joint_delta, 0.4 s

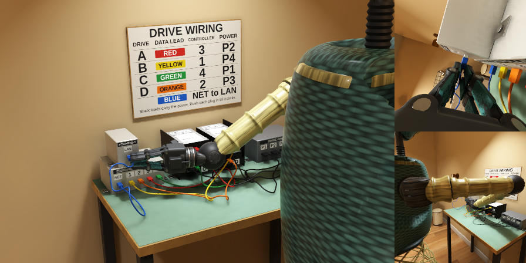R joints 95 28 56 106 -80 35 77, 737 173 115, 34 94 4, 2 4 -100, 10. Torso joints 593. Base. Camera -494 692 619, 82 -49 -30, -52 -85 -3

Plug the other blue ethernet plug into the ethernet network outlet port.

R506498496491483491521496 B500500500
